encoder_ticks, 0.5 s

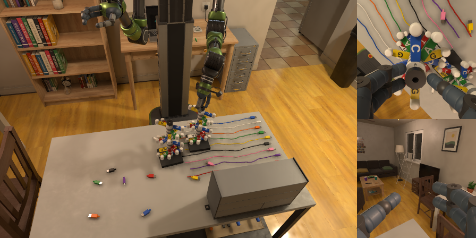R joints 28 8 141 35 -70 68, 569 -438 1457, 81 -58 -3, -57 -81 14, 44, tips 0 -31 146, 12 30 147, -12 30 146. L joints -19 28 71 17 -63 154, 662 -4 1046, 0 0 -100, 74 -67 0, 28, tips 0 23 145, 12 -22 146, -12 -22 147. Torso joints 822. Base. Camera 1475 -298 1837, -68 15 -72, 19 98 2
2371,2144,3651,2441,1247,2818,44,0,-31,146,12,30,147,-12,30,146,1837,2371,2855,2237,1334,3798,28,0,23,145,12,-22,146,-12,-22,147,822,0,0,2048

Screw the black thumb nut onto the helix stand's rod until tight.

2371,2143,3651,2441,1246,2818,44,0,-31,146,12,30,147,-12,30,146,1834,2368,2860,2225,1340,3818,5,0,5,139,12,-7,142,-12,-8,142,822,0,0,2048
